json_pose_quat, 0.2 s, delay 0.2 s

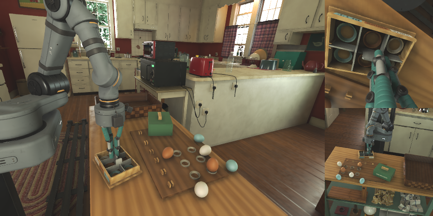R 334 -38 47, 0 0 -100, -96 28 0, 8. Base. Camera 277 -580 434, 40 85 -35, 91 -42 4
{"arm": {"position": [0.334, -0.038, 0.047], "rotation": [0.001, 0.600, -0.800, -0.002], "gripper": 0.008}, "base": [0.000, 0.000, 0.000]}

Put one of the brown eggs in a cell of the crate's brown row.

{"arm": {"gripper": 0.022}}
